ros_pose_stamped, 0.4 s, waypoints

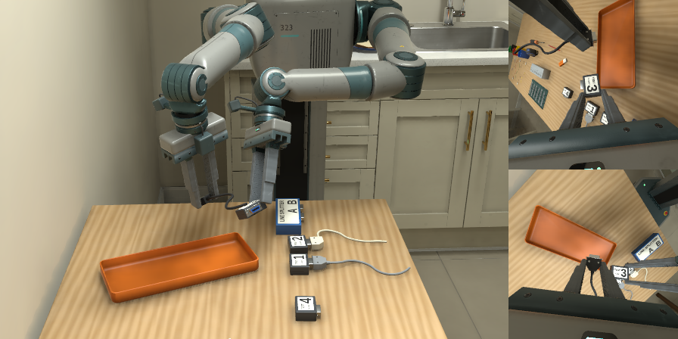R 762 -346 977, -12 12 -99, -51 85 16, 34. L 720 -224 940, 58 -19 -79, -79 -38 -48, 39. Camera 2037 -419 1613, -90 12 -41, 14 99 -1
right_pose: {position: {x: 0.7618, y: -0.3464, z: 0.9766}, orientation: {x: 0.267, y: -0.960, z: -0.072, w: 0.043}}
right_gripper: {position: 0.0339}
left_pose: {position: {x: 0.7202, y: -0.2237, z: 0.9399}, orientation: {x: -0.771, y: 0.550, z: -0.308, w: 0.093}}
left_gripper: {position: 0.0390}

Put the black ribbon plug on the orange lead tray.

right_pose: {position: {x: 0.7669, y: -0.3980, z: 0.9474}, orientation: {x: 0.462, y: -0.882, z: 0.033, w: 0.090}}
right_gripper: {position: 0.0239}
left_pose: {position: {x: 0.7739, y: -0.1789, z: 0.9144}, orientation: {x: -0.888, y: 0.330, z: -0.317, w: 0.052}}
left_gripper: {position: 0.0290}
